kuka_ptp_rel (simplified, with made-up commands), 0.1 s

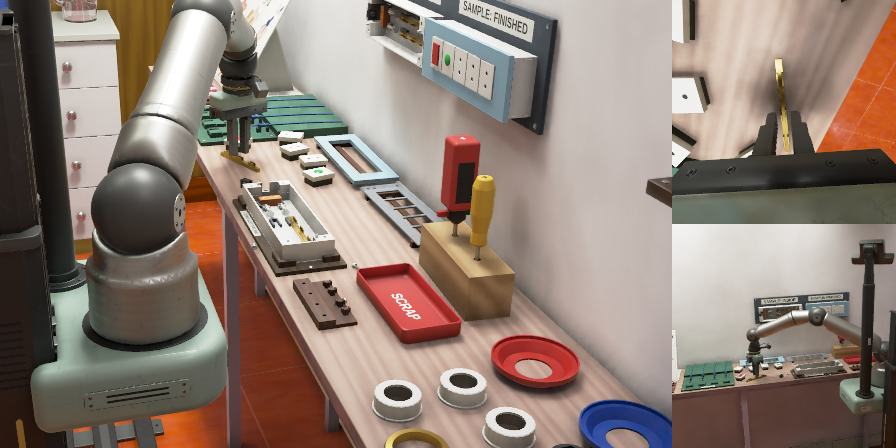R joints -64 56 6 56 -6 67 137, 304 631 33, 0 0 -100, -92 -39 0, 16. Torso joints 411. Base. Camera -50 -1048 619, 29 87 -40, 95 -31 3

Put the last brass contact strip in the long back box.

PTP_REL {A1 -0.03, A2 0.19, A3 -0.03, A4 0.06, A5 0.00, A6 -0.24, A7 0.02}
